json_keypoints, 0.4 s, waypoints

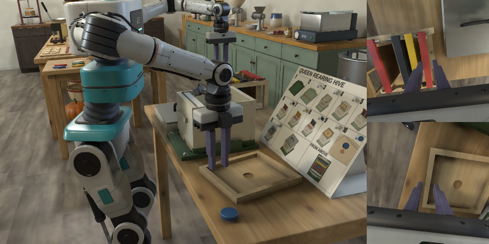R 423 -382 74, 0 0 -100, 86 51 0, 30. L 446 333 192, 0 0 -100, -94 -35 1, 27. Base. Camera 413 -1253 529, -9 93 -35, 100 8 -4
{"right": {"points": [423.1, -381.7, 194.4, 401.8, -394.6, 74.4, 444.8, -368.8, 74.4]}, "left": {"points": [446.1, 333.7, 311.5, 423.6, 325.0, 191.7, 467.5, 341.3, 191.4]}, "base": [0.0, 0.0, 0.000]}

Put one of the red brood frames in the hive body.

{"right": {"points": [423.1, -381.9, 194.0, 401.7, -394.8, 74.0, 444.7, -369.1, 74.0]}, "left": {"points": [448.6, 341.4, 310.5, 426.5, 333.5, 190.5, 470.4, 349.8, 190.5]}, "base": [-0.2, 0.0, 0.000]}
